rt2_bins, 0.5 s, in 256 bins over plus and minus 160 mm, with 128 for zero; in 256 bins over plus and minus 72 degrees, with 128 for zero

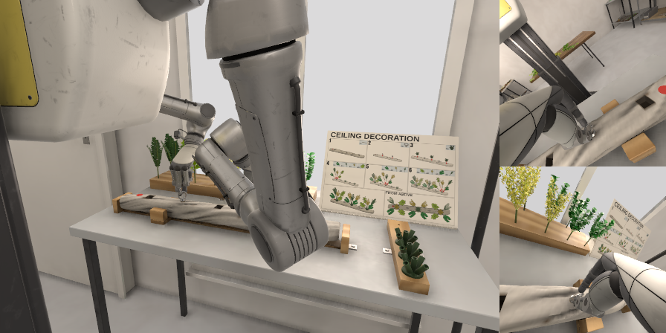R 555 -162 61, 0 0 -100, 80 -60 0, 2, tips 16 38 134, 17 64 135, 7 47 80, -11 43 71. L 580 97 63, 0 0 -100, 100 -6 0, 2, tips 16 -37 135, 17 -63 135, 7 -47 80, -11 -44 71. Base. Camera -234 -334 397, 93 24 -27, 24 -97 0

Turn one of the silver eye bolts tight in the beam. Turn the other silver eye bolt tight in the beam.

0 129 128 134 128 128 217 251 128 127 128 128 129 128 128 128 128 128 128 128 128 128 133 128 128 217 251 128 129 128 128 127 128 128 128 128 128 128 128 128 128 128
